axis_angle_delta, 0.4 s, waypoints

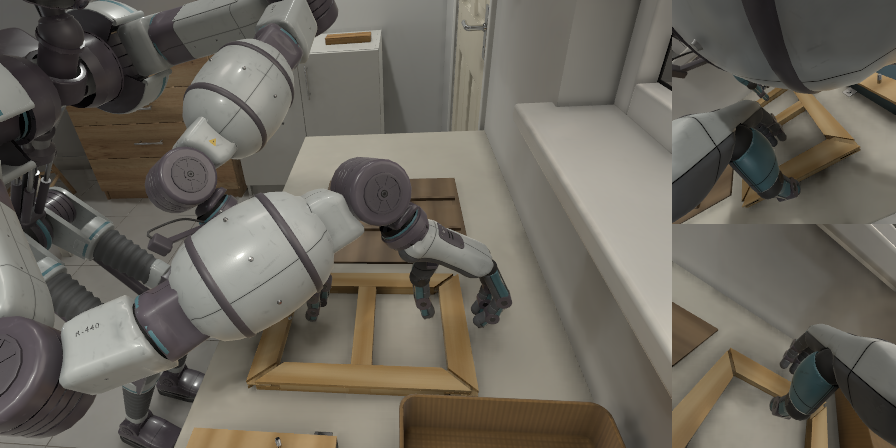R 891 -166 48, 0 0 -100, 99 16 0, 54, tips 21 21 153, 30 95 155, 6 96 155. L 631 -216 47, 0 1 -100, -98 -18 0, 73, tips 21 -11 154, 29 -104 155, 6 -105 155. Camera 902 -680 548, -28 78 -55, 96 28 -9

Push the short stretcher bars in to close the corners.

right position: -0.2 0.0 -1.9; rotation: -1.00 0.03 0.03 0.5; gripper: 5.4; thumb: 0.0 -0.1 0.0; middle: 0.0 0.0 0.0
left position: 0.0 0.3 -1.8; rotation: -1.00 0.07 0.00 0.5; gripper: 7.3; thumb: 0.1 -0.1 0.0; index: 0.0 0.0 0.0; middle: 0.0 0.0 0.0
